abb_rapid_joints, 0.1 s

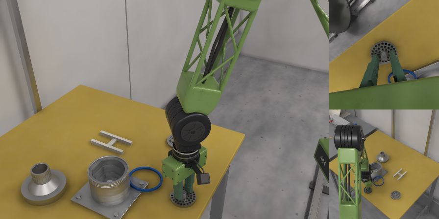R joints -10 32 132 -1 16 58, 630 97 13, 0 0 -100, 74 67 0, 28. Torso joints 605. Camera 694 715 692, -2 -83 -55, -100 2 1
MoveAbsJ [-9.8,32.2,131.8,-0.6,15.9,58.4], vmax, fine, tool0;
g_MoveTo 27.7;
Set_torso [605.0];

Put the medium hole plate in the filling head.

MoveAbsJ [-9.8,32.6,131.9,-0.7,15.4,58.5], vmax, fine, tool0;
